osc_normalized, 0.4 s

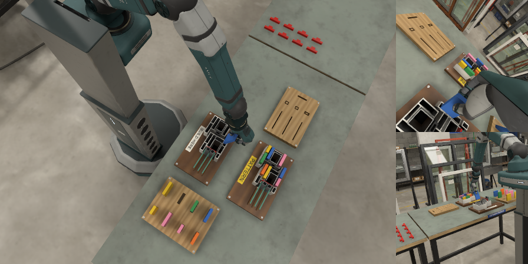R 10 -545 992, -4 33 -94, 0 -94 -33, 6, tips 15 34 124, 21 55 125, 4 55 125. Base. Camera -353 -582 1960, 29 16 -94, 53 -85 2

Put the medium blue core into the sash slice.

[-0.006, 0.001, -0.098, 0.002, 0.001, -0.013, 1.00, 0.000, 0.000, 0.000, 0.000, 0.000, 0.000, 0.000, 0.000, 0.000, 0.000, 0.000, 0.000]
